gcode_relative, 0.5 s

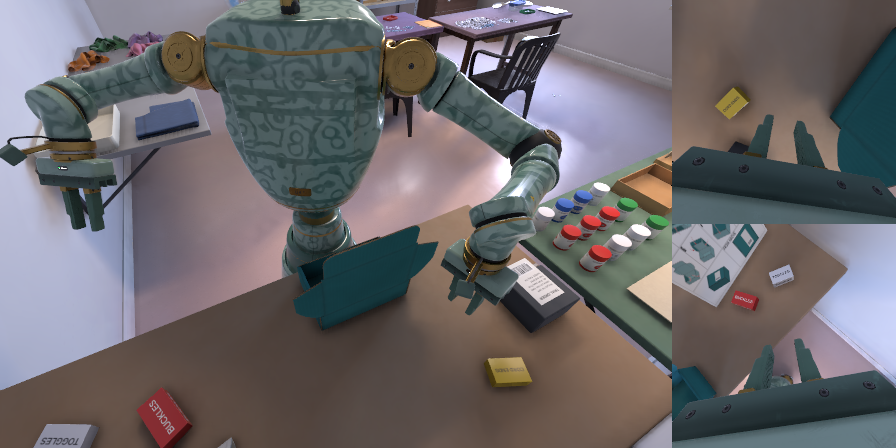R 417 -338 314, 49 0 -87, 0 -100 -1, 30. L 409 383 181, 6 -1 -100, -68 -73 -4, 30. Base. Camera 743 196 723, -68 -12 -72, -15 99 -2

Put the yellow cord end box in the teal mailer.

M100 (base) 13.3 5.5 -5.8
